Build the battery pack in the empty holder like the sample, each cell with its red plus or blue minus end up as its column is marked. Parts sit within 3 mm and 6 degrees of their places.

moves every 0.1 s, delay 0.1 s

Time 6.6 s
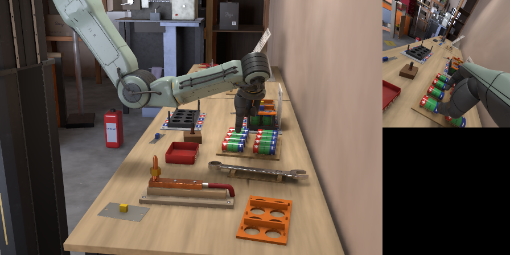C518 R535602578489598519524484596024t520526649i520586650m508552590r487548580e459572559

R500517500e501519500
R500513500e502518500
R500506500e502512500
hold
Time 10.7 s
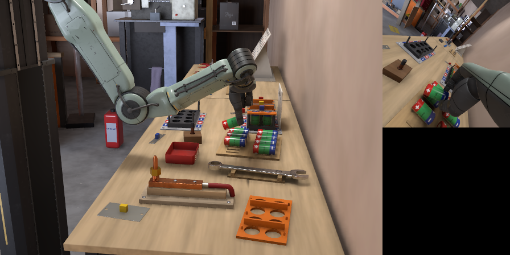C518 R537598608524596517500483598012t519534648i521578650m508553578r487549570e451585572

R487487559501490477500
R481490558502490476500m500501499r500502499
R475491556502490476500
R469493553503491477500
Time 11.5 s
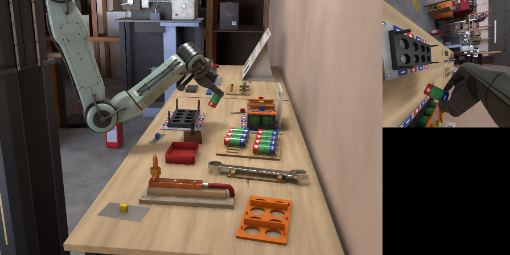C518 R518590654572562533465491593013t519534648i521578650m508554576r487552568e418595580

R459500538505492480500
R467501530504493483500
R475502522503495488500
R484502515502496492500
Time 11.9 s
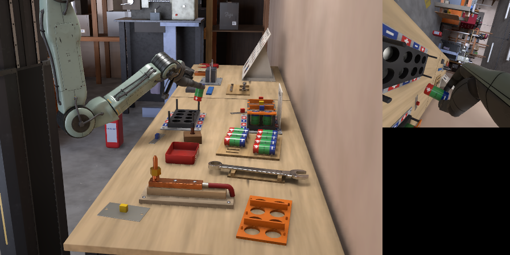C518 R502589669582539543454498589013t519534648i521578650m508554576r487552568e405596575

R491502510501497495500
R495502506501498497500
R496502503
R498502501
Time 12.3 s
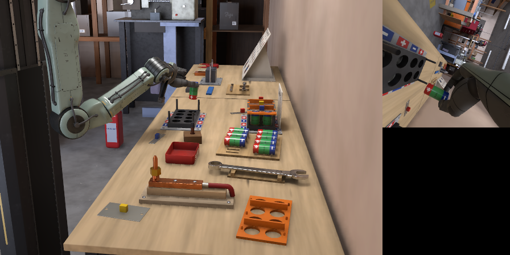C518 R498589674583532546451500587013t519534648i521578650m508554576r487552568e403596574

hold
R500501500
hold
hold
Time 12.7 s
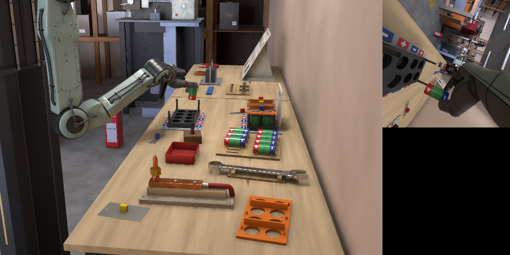C518 R498590674582532547451500587013t519534648i521578650m508554576r487552568e403596574

hold
R499508499500500502500
R499518499500500504500
R499526499500501504500
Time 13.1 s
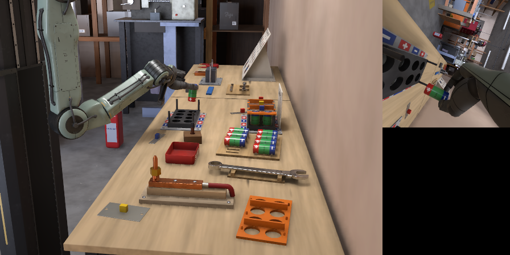C518 R498594674581535547451499587013t519534648i521578650m508554576r487552568e402596573

R499530499
R499526499499500501500
R499518499
R499513499500500500500
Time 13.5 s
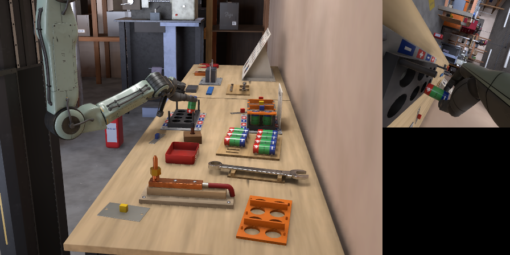C518 R498605673581537546451498587013t520534648i521578650m508554576r487552568e400596572

R498512499
R496509498
R494507497
hold
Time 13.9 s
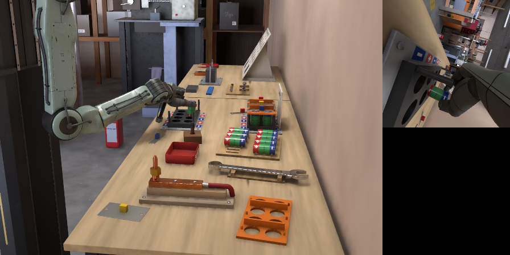C518 R496609673581537546451498587013t519534648i521578650m508554576r487552568e398596570

R498501499
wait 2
Rt503515496i502486496
Rt501505499i501495499
Rt500499500i500501500
hold
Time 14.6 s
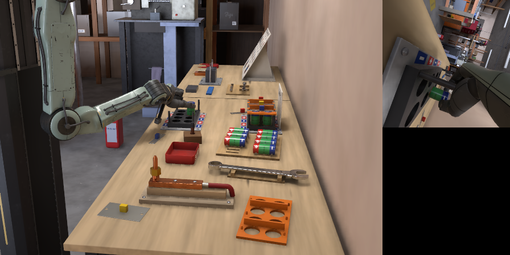C518 R495610672581537546451498587016t519532648i520579650m508554576r487552568e397596570

Rt500499500
Ri500501500
Rt500497500i499503500
Rt500495500i499506500m500499504r500499503
Rm500500507r500498507
Rt501498500m500500507r500497508
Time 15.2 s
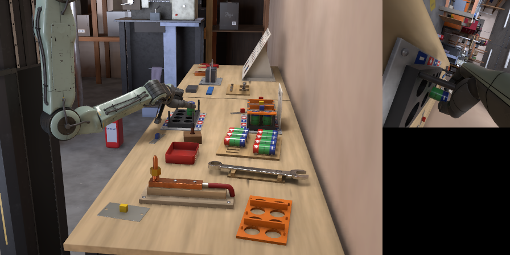C518 R496610672581537546451498587023t519527648i520585650m508553580r487550571e397596570

R500498499m500500504r500499506
R498492498m500500503r500499505
R497486495500500502500m500500503
R506478485499502507500
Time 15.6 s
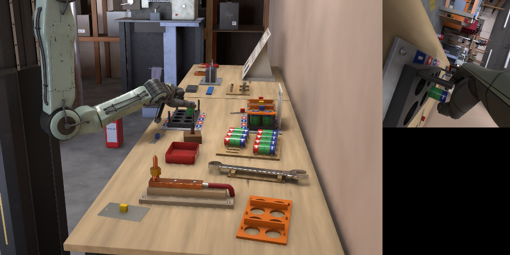C518 R495607672581537546451498587024t519527648i519586650m508553584r487548578e397596569

R520474474499504513500m500500503
R535479468498506519500
R545487465497507523500
R550492463497508524500m500500502
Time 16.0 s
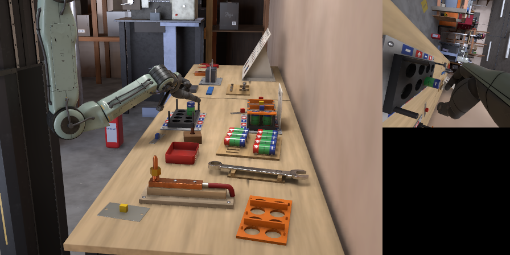C518 R505599660573555540458489590024t520527648i519586650m508553588r487548579e408596576

R551496462497508525500
R548498459497508525500m500499501
R545500455497509526500
R539502451497509527500
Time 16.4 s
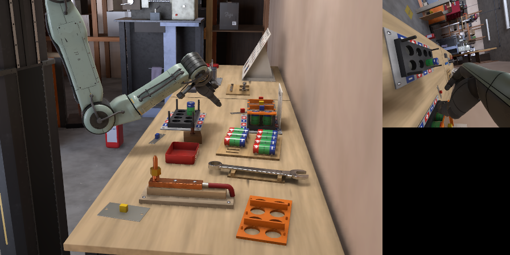C518 R524598642552580531475479595024t520527648i519586650m508553589r487548579e434592580

R534504449496509527500
R527506446496509527500
R521508443496509527500
R516510443497508526500
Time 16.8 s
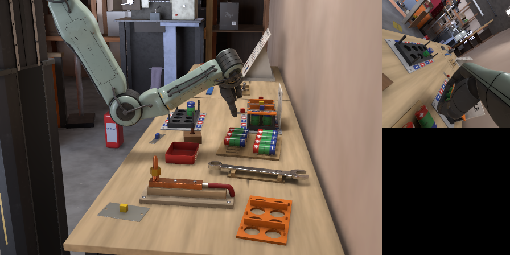C518 R536602618518595524497476597023t520527648i520586650m508552589r487548579e454584573

R512512446497507525500
R509512452497507522500
R508511461497506517500
R505510475497503511500
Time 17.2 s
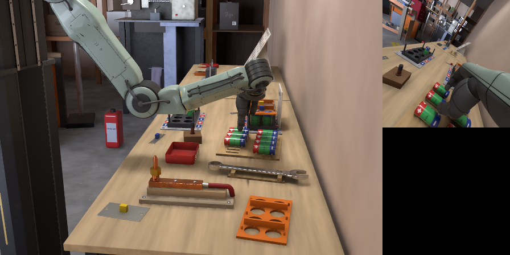C518 R539607595486597521516481597023t520527648i520586650m508552589r487548579e466575564

R503508486498502506500
R501507494
R500505498
R500503500499500500500
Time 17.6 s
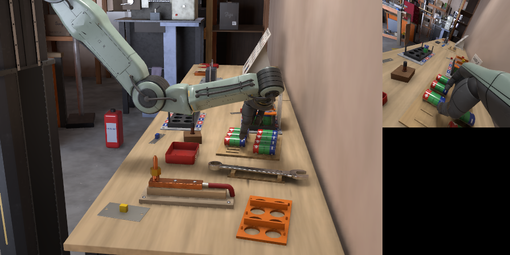C518 R540610589478595520520484597023t520527648i520586650m508552589r487548579e468573563

hold
R500500501500500500500
hold
R500501500
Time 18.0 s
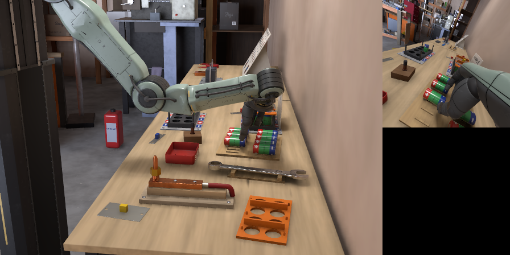C518 R540611589478595520520484597023t520527648i520586650m508552589r487548579e468573563

R500509499500501500500
R500516499500503500500
R500517500
R500513500
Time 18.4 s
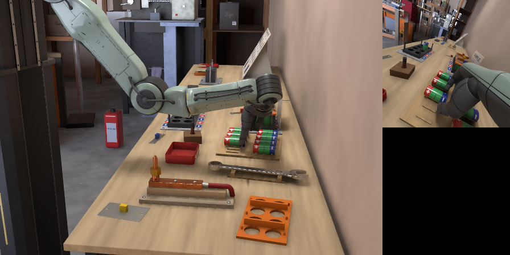C518 R540616589478595521522484596023t520527648i520586650m508552589r487548579e467574563

R500507500
hold
hold
R500499501t500501500i500498500
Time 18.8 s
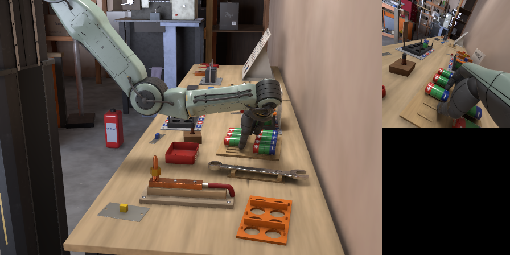C518 R540618589478595520522484596023t520527648i520586650m508552589r487548579e466574563

R500499502t500504500i501495500
R500500502i501495500
R500500502t500504500i501495500
Rt500503500i500495500
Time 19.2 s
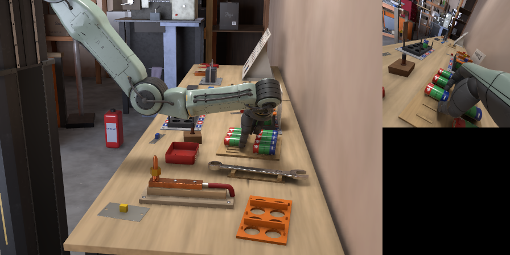C518 R540618590478595520522485596017t520531648i521581650m508552589r487548579e466574563

Rt500503500i500495500
Ri500497499
R500499500t500510498i501490497m500500498r500501498
R500493501t501518495i502483495m500500496r500500496
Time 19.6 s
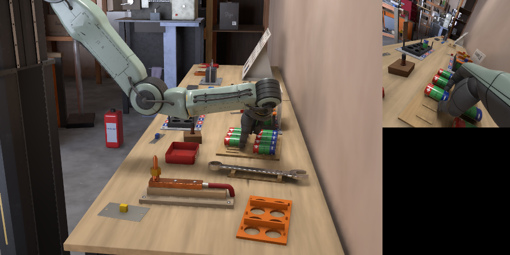C518 R540618590478595520522485596015t520532649i520578650m508552589r487548579e466574563

R500486503500500499500t502520494i503482494
R499479511499499497500t502521494i503481494m500500496r500500497
R497474520498498494500m500500496r500500497
R495469530497497491500m500500496r500500497
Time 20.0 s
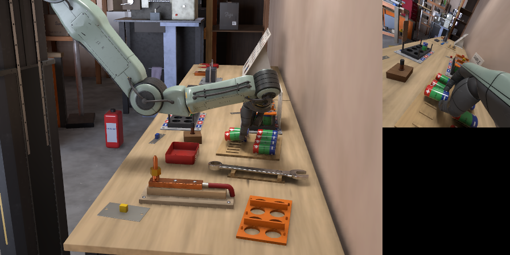C518 R540609595483597518520485597013t519533648i521577650m509552583r487549574e465576566

R493466538497496489500t503520494m500500496r500500497
R492465544496496488500m500500496r500501497
R491466547496495487500
R489467549497494485500m500501497r500501497
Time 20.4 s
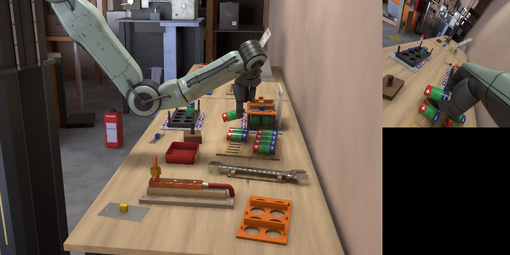C518 R538593616504599510510489599013t519533648i521577650m509553578r487549570e462578575

R485470550497494484500
R480474551498494482500
R476478552498493480500m500501499r499502499
R472483551499492479500
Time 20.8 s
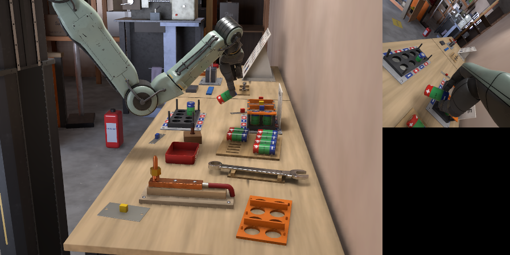C518 R530582639531595507497493600014t519533648i521577650m509554576r486551568e455582586

R469486549500492478500
R464490545501491478500
R460494542502491477500
R458500536503491477500
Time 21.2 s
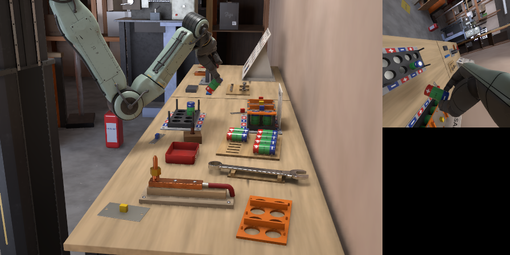C518 R516577659560579513483497598014t519533648i521577650m509554576r486552568e439589592

R458505531504491478500
R459510524504492480500
R461515519505492482500
R463519516505493484500
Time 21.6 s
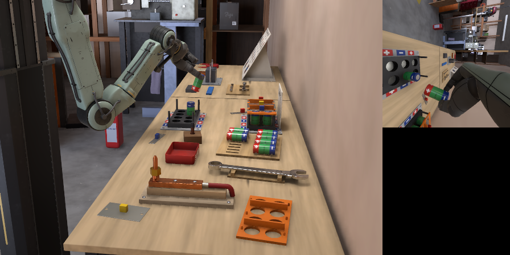C518 R499582670579557525471499596014t519533648i521577650m509554576r486552568e416595584

R466519513505494485500
R473516509504494488500
R481513506503496492500
R489510505502497495500
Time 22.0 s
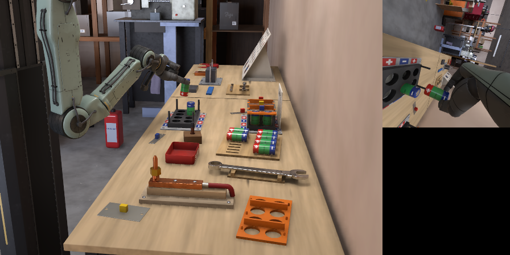C518 R488587675585542532464500593014t519533648i521577650m509554576r486552568e401596572

R493507503501498497500
R496504502501499498500
R497503501
R498502500
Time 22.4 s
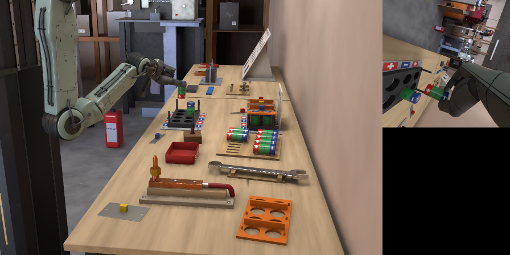C518 R487589676585539534463500593014t519533648i521577650m509554576r486552568e399596569

hold
R500501500
hold
hold
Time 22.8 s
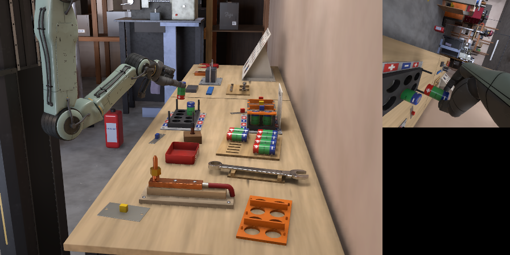C518 R487590676585539534463500593014t519533648i521577650m509554576r486552568e399596569

hold
R499508499500500501500
R499518499500500502500
R499527499500500502500
R498530499
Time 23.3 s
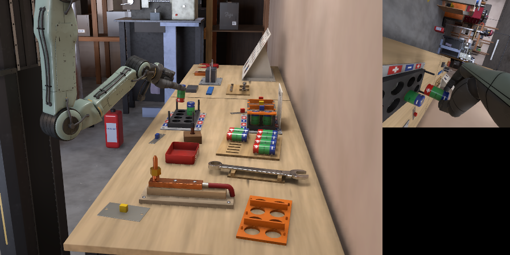C518 R487595675585541534463499593014t519533648i521577650m509554576r486552568e397596567

R498526499499499501500t503520494
R499518500
R500514500500500500500
R499512499
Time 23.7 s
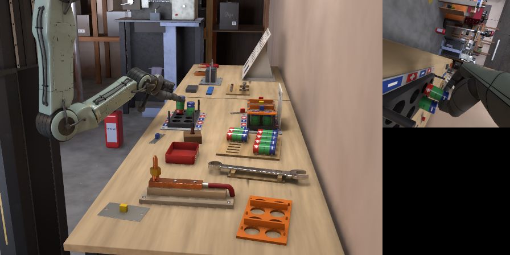C518 R486605675584542534462499593014t520533648i521577650m509554576r486552568e396596565

R496509498
R494507498
R496504499
hold
